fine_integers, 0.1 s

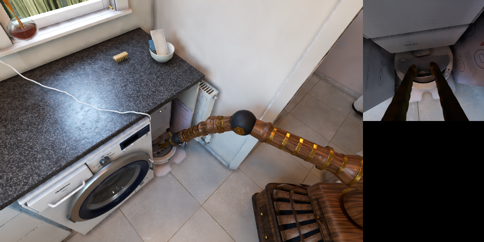R 1034 -594 198, 33 -33 -89, -71 -71 0, 50. Camera 1001 256 1712, -6 -59 -81, -100 -2 9
103391,-59354,19825,26647,-11024,6574,4971

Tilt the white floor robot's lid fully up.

105163,-61189,21774,26642,-11023,6626,4467
